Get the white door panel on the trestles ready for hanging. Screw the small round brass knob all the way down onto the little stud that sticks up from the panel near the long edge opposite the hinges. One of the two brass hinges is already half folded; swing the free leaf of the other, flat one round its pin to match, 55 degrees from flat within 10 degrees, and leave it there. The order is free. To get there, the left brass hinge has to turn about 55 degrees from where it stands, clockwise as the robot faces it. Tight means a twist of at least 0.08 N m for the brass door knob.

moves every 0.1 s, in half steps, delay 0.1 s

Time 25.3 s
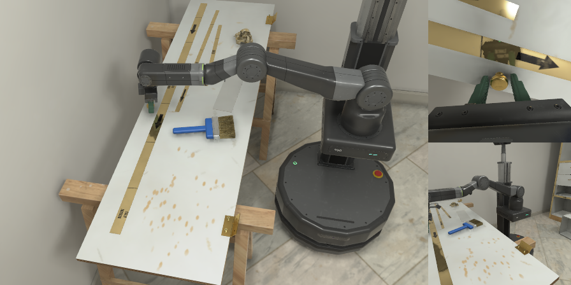C550 R422781535486599502536507407040e521710515

R501498499516392499500
R503498500516392499500
R503498500516392499500
R503498500516394499500
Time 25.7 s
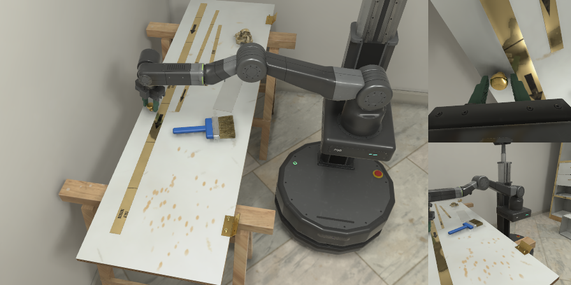C550 R422781535486599501593514465040e521711515

R504500499516394499500
R504498499516392499500
R501498499516392499500
R501498499516392499500
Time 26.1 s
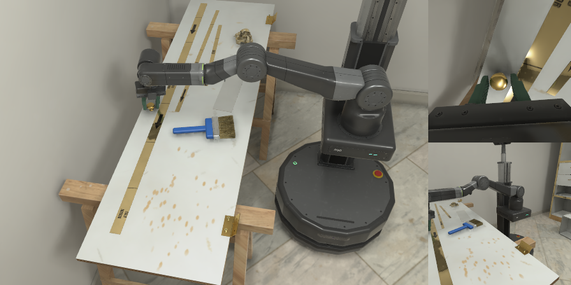C550 R422780535486599501588512545040e521711515

R503500500516392499500
R503498500516396499500
R503498500511430500500
R501498499504472501500
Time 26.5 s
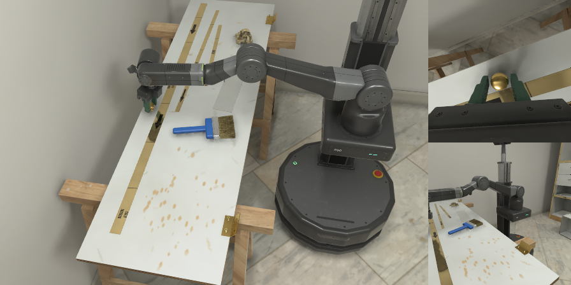C550 R422781535486599502528502596040e521711514

hold
R503498500500500500485
hold
hold
hold
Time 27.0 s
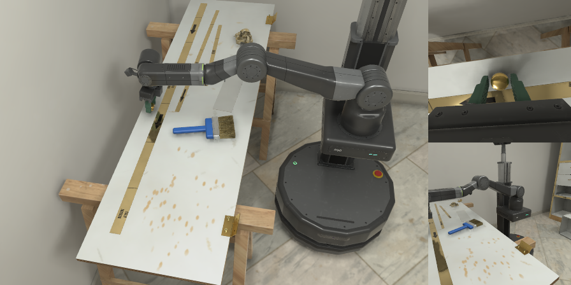C550 R422781535486599502525502597040e521710514

hold
hold
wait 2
R501498499493546501500
R501498499486592503500
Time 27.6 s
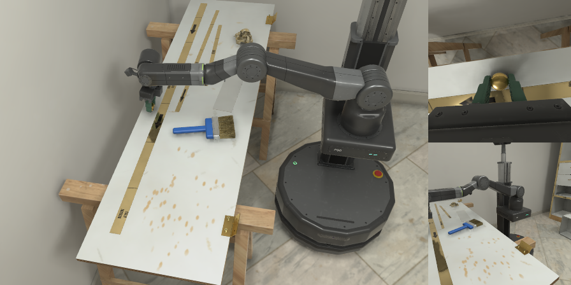C550 R422781535486599502530502595031e521711514

R501498499483606503500
R501500499482608504500
R501500499482608504504
R503498500482608504500
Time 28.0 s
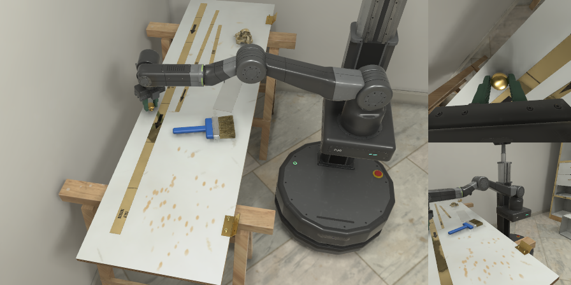C550 R422781535486599503589511543032e521711514

R503498500483608503500
R503498500484608504500
R503498500484608504500
R504498501486608503500
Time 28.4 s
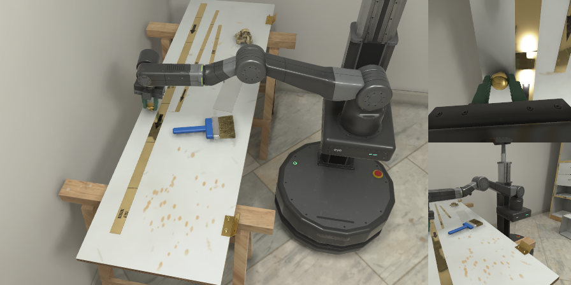C550 R422781535486599502592514462032e521711514

R504498501484608501500
R506498500484608501500
R506500500484608501500
R506500500483608500500
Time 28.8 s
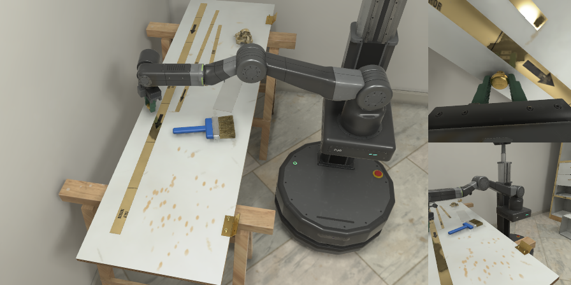C550 R422781535485599503524506403032e521711514

R506500497482608501500
R504500499483608503500
R504498499484608501500
R504498499482608501500
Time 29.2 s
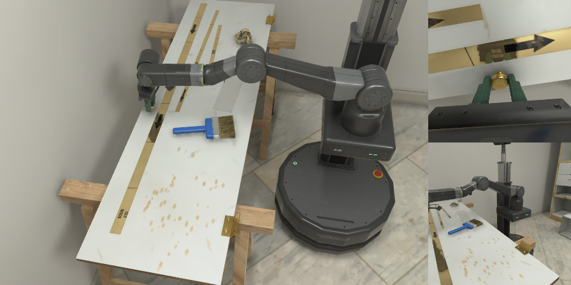C550 R422781536486599503453496412032e520712514

R503498497482608504500
R503498497482608504500
R503498497482608504500
R503498497483608506500
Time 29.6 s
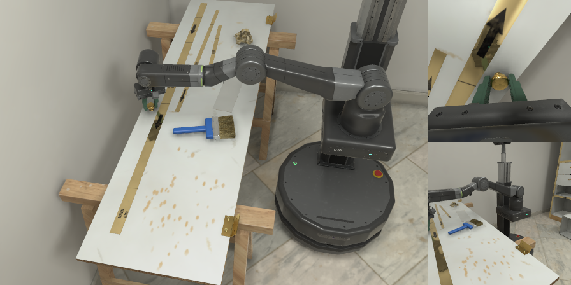C550 R422781535487599502402487486032e520713514

R503498497484608504500
R504498499484608504500
R504498499484608504500
R504498499484608501500
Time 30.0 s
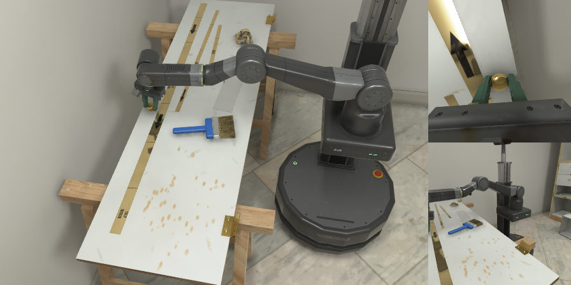C550 R422781535486599502418487555032e521711514

R504498499483606500500
R503498497484600501500
R503498497490562501500
R503498497497522500500
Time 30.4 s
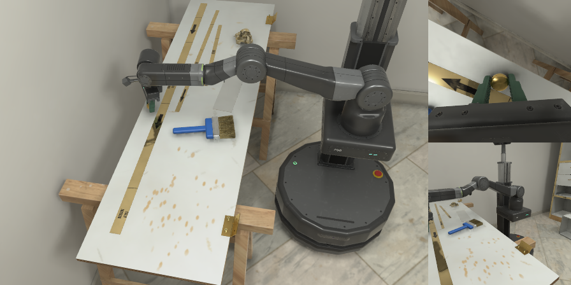C550 R422781535486599502478495598032e521711515

hold
hold
R504498499499498501510
R504498499500498500509
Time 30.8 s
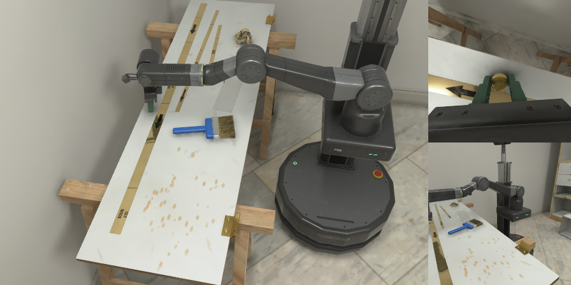C550 R422781535486599502483496598031e521711515

hold
hold
R501498499501492501500
R501498499506454500500
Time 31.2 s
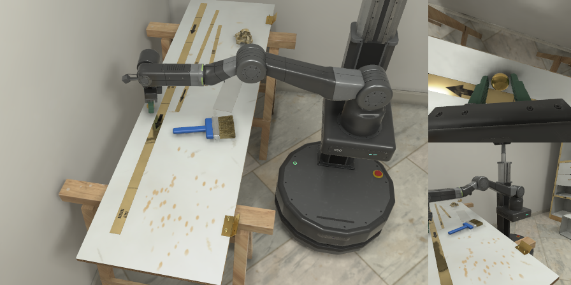C550 R422781535486599502481496598040e521711514

R503498500513414499500
R504500501516396499500
R503498500516392499500
R503498500516392499500
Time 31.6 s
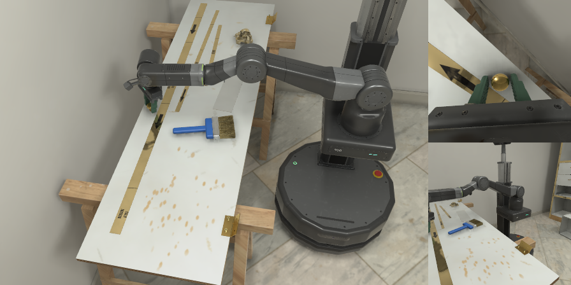C550 R422781535486599502426488567040e521711514

R503500500516392499500
R503498500514392497500
R501498499514392497500
R501498499516392499500
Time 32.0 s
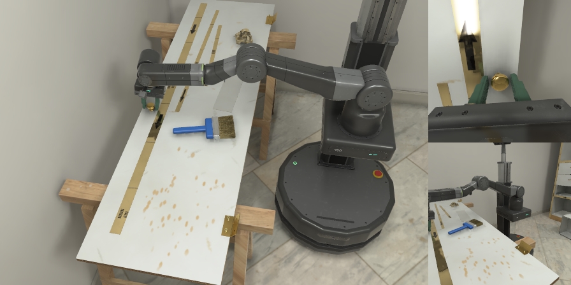C550 R422781535486599501401487489040e520712515

R504498499516392499500
R504498499516392499500
R503498500516392499500
R503498500516392499500
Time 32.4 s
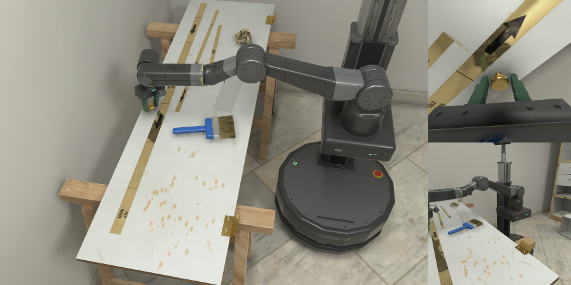C550 R422781535486599502442493419040e521711515

R503498500516392499500
R501498499516392499500
R501498499516394499500
R503500500516394499500
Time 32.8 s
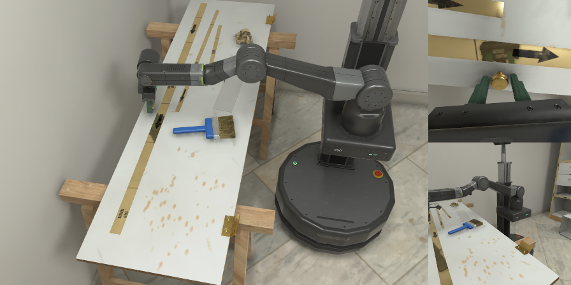C550 R422781535486599502530506405040e521712514

R503498500516392499500
R503498500516392499500
R504498499516392499500
R504498499516392499500
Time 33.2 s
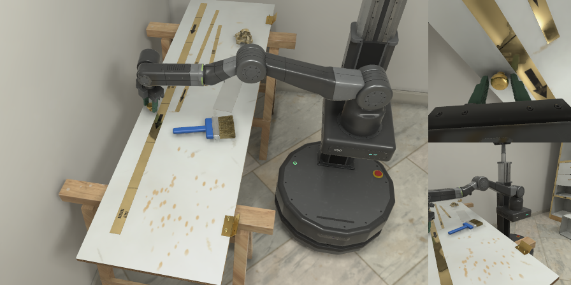C550 R422781535486599502585513449040e521711515

R501498499516392499500
R501500499516392499500
R503500500516392499500
R503496500516392499500
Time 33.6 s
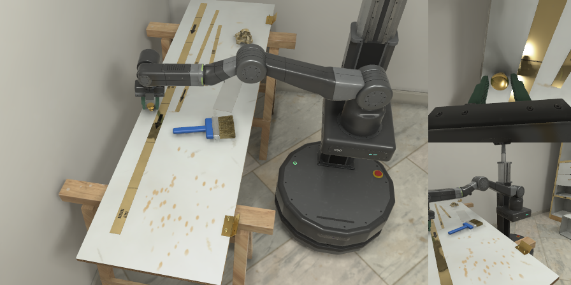C550 R422781535486599502595513530040e521711514

R503498500516392499500
R503498500516392499500
R503498500514400500500
R501498499508438500500
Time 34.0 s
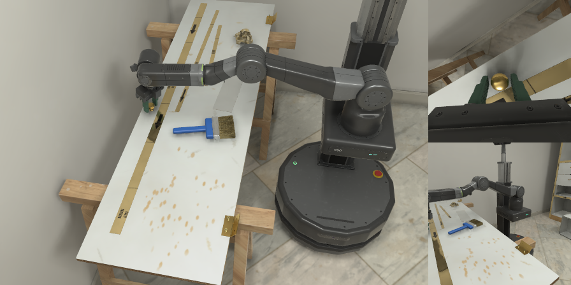C550 R422781535486599502534503594040e521711515

hold
hold
R503498500500500500460
hold
hold
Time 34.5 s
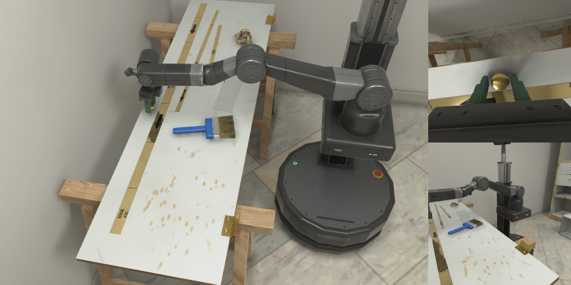C550 R422781535486599501525502597040e521712515

hold
hold
hold
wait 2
R503498497493546501500
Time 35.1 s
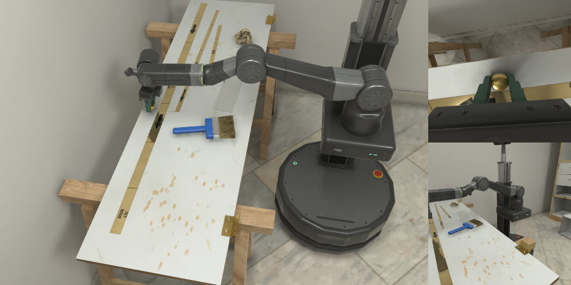C550 R422781535486599502525502597031e521712515

R503498497487592501500
R503498497483606503500
R503498497480608506500
R503498497480608506500
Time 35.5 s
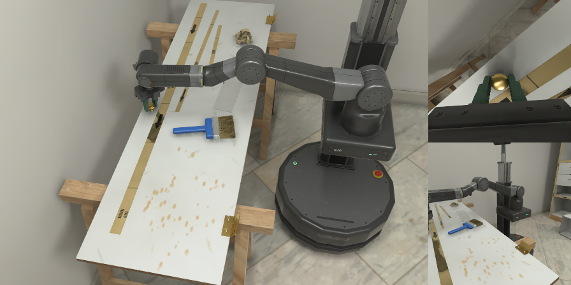C550 R422781535487599503584510553032e520712514

R501498499482608504500
R503496500483608506500
R503496500483610506500
R503496500483610506500
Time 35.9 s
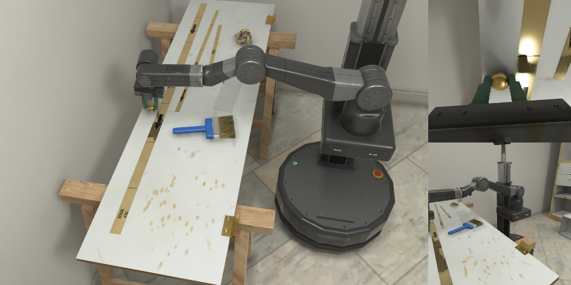C550 R422781535486599502592513462032e520712514

R503496500484608504500
R504498499484608501500
R504498499484608501500
R504498499483608503500
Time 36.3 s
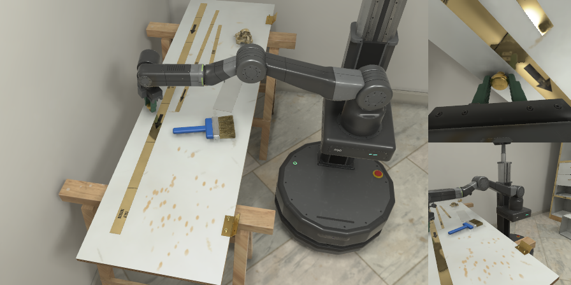C550 R422781535486599503533508406032e521711514

R504498499483608503500
R504498499482608501500
R504500499482608501500
R504500499482608501500
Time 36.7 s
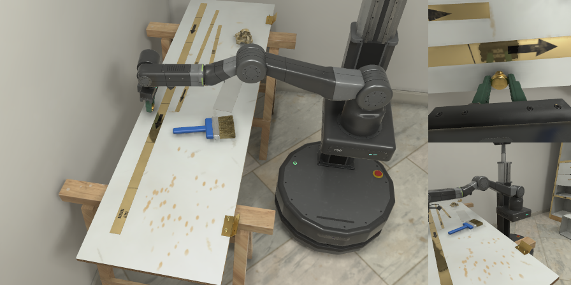C550 R422781536486599503463498407031e521711514

R504500499482608501500
R503500497482608504500
R503498497480608506500
R503498497480608506500
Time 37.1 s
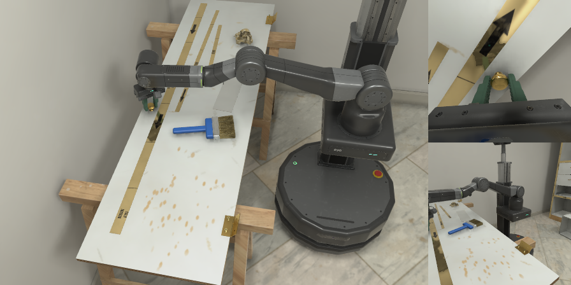C550 R422781536488599503407489465032e520713514

R503498497483608506500
R503498497483608506500
R503498497483608506500
R503498497484608504500
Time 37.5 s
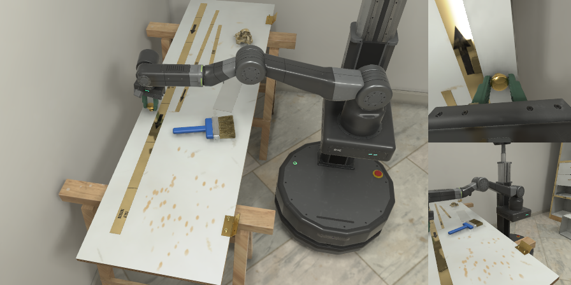C550 R422781535487599501412487546033e520712514

R503498500486610503500
R506498500486610503500
R506498500486602503500
R504498499490566501500
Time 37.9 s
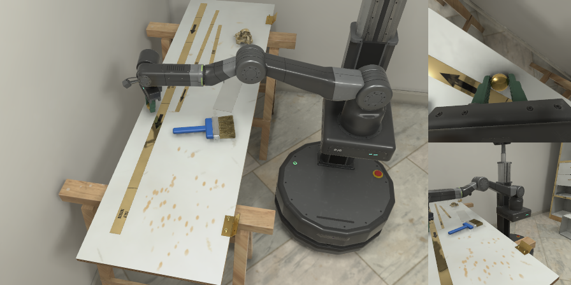C550 R422781536487599501471495596032e520712515

R501498499497526503500
hold
hold
R501498499501500501519
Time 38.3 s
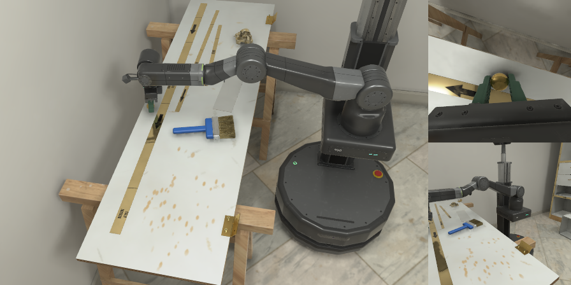C550 R422781535486599501482496598031e521711515

hold
hold
hold
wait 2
R503498500
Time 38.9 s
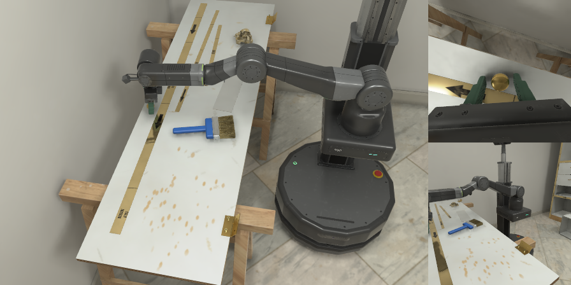C550 R422781535486599502482496598050e521711514

hold
hold
R507478499500500503500
R510456499501500504500
R514442497501498507500
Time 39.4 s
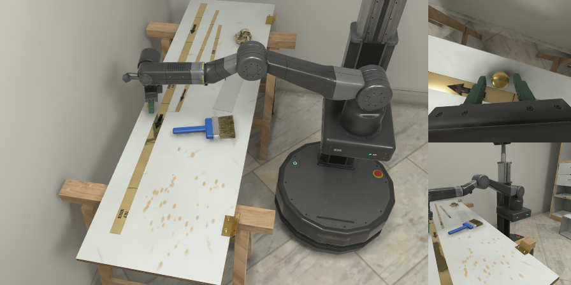C550 R423776535484599502482495598050e522705514

R517444497503496511507
R521446499504492518500
R525452497506490525514
R528456497507490530500
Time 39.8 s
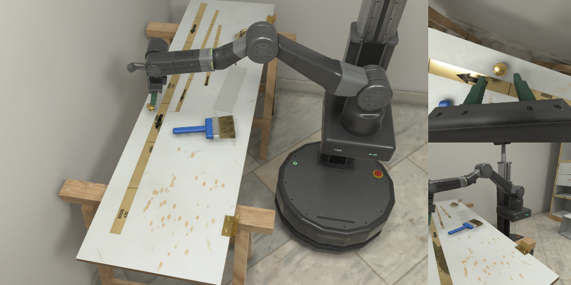C550 R428764535468595504477488597064e532684513

R530458496507490530504
R530462496506492525500
R525466497504494521500
R517476497504494516500
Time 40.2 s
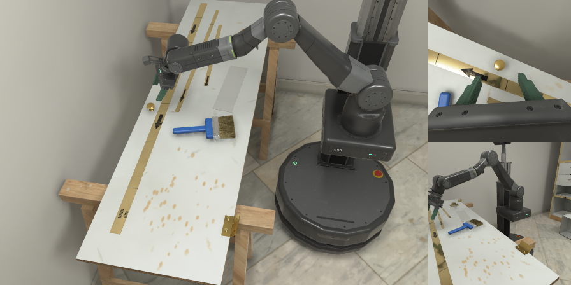C550 R433757534452588506475480595068e544667512

R511484497504496510500
R507492499503498506500
R503494500500500503503
hold
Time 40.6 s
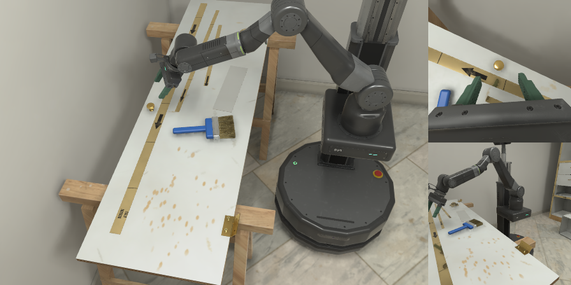C550 R434755534447585506474477594068e547664512

R501500499
hold
hold
hold
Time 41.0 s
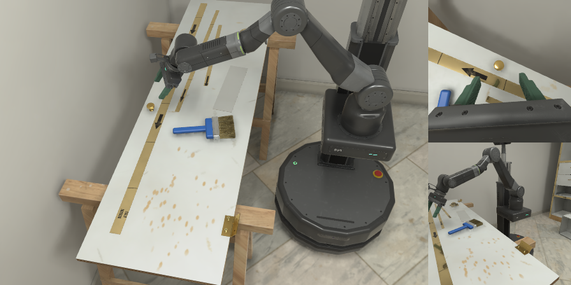C550 R434755534447585506474477594071e547664512

hold
hold
hold
hold
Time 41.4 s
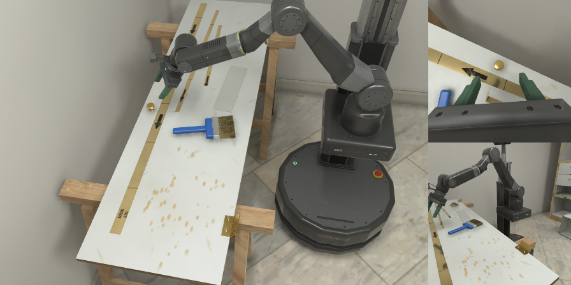C550 R434755534447585506474477594071e547664512

hold
hold
hold
hold
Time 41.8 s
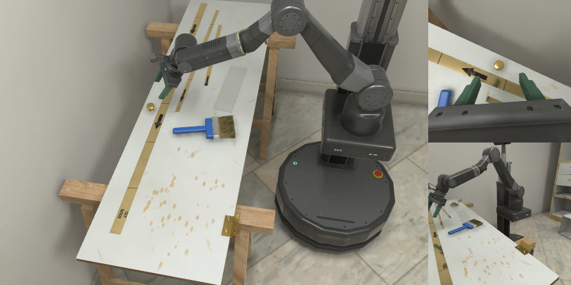C550 R434755534447585506474477594071e547664512

done
